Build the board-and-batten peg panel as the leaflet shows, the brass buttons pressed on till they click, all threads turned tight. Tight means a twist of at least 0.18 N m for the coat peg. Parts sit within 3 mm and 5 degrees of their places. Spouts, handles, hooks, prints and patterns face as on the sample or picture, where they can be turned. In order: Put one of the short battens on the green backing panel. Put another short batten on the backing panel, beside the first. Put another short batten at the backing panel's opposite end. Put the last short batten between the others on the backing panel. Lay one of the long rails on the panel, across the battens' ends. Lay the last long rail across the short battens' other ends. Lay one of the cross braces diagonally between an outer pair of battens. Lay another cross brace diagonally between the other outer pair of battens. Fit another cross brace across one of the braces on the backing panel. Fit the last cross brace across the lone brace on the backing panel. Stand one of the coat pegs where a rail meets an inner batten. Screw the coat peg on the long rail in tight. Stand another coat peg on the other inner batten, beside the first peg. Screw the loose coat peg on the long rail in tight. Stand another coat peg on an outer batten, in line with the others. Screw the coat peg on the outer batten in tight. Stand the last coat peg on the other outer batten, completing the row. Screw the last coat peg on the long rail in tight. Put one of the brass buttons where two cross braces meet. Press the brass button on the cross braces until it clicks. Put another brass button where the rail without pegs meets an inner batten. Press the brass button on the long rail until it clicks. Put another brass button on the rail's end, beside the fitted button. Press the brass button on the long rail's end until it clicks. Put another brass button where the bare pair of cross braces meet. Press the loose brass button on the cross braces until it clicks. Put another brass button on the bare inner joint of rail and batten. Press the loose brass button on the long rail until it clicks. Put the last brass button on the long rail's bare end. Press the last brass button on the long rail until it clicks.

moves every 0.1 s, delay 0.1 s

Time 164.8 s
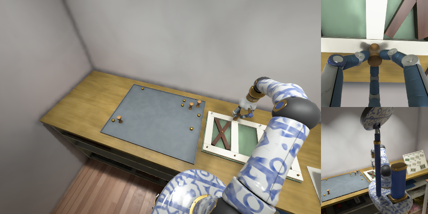C551 R622674375498600501439498579022t500482646i517509646m483510646e594578306

R500499500499556500500
R500499500499556501500
R501499500500556501500e493499505
R501499500500556500500
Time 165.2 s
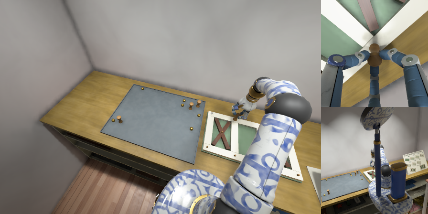C551 R622674375498600501518499598022t500481645i517509646m483509645e589577309

R501499500499557500500
R501499500499556501500
R501499500500556501500
R501499500500557500500t500513494i482493491m514490492
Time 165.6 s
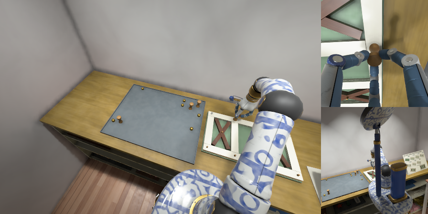C551 R622674375498600501585501553022t500481646i517508646m483509645e585577311

R500499500500557500500
R500499500499557500500
R501499500499556501500
R500499500500556501500
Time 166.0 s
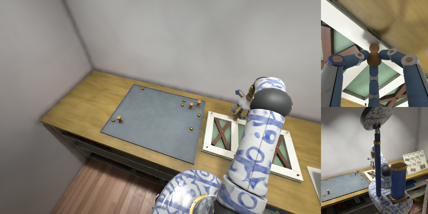C551 R622674375499600501598501483022t500481646i517509646m483508645e580577314

R500499499500556500500
R500499500500556500500m516492491
R500499500500555501500t500510496i487494494m512494494
R500499500500545501500t500503499i496498498m504498498
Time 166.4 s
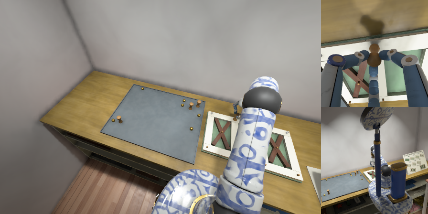C551 R622674375499600501545502411022t500481646i516509646m482508646e576579317

R500499500499530500500t500499500i501500500m500499500
R500499500500503500500t500498500m499500500
R500499500500478499500t500498500i501501500m499500500
R500500499500459499500t500497500i502501500m498500500
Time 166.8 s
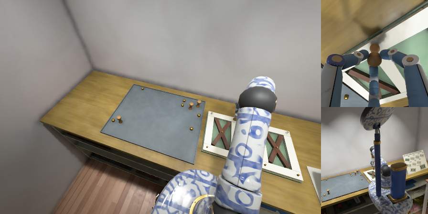C551 R622674375499600502519502402026t500479646i518510646m480509646e574579318

R500500500500449500500t500495500i505503500m497503500
R500500500500445500500i505503500m496504500
R501500500501444499500t500497500
R500500500501443499500
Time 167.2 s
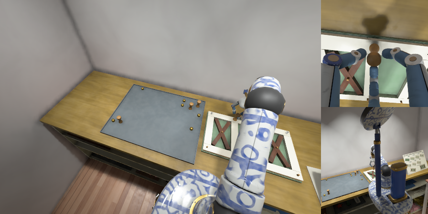C551 R622674375499600501581502441035t500474646i522513646m477512646e577578316

R500500499500444500500t500499500m500501500
R500500499500444500500
R500499500501444500500
R500499500501444499500i501500500
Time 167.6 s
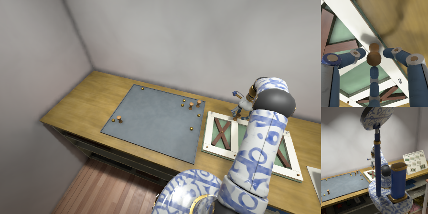C551 R622674375499600501598501520038t500473646i523513646m476513646e581577313

R500500500500444499500
R500500500500445499500
R500500500500445500500
R500499500500444500500
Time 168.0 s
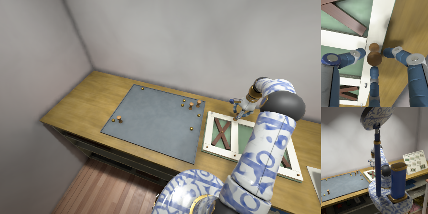C551 R622674375499600501561500579038t500473646i524513646m476513646e586577310

R500500500501444500500
R500500500501444500500
R500500499500444499500
R500500500500445499500
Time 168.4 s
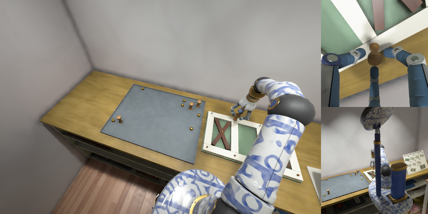C551 R622674375498600501472498596039t500473646i524513646m476513646e591578308

R500500500500445499500
R500500499501445499500e514504492
R499500500501444500500t500502500i498499500m502499500
R500500500501444500500t500507500i493497500m507496500
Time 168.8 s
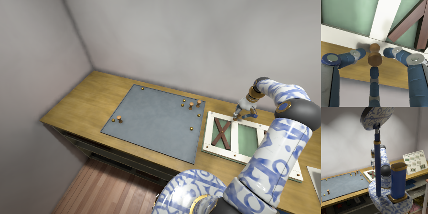C551 R622674375499600501416499554039t500473646i524513646m476513646e595579305

R500500500500448499500t500511500i490495500m510495500
R500500500500468499500t500501500i499499500m501499500
R500500500500488500500t500504498i494496497m507496497
Rt500508495i488492492m513493492
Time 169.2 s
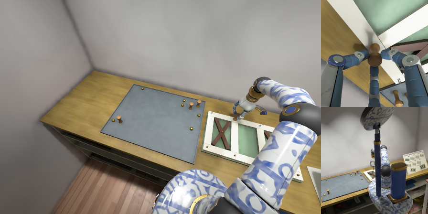C551 R622674375499600501401499486027t500479646i519511647m481510647e599581303

Rt500512494i484491491m516491491
R500499500500504500500t500510496
R500499500500524500500t500507497i489494495m512494494
R500499500500544500500t500506498m511494495
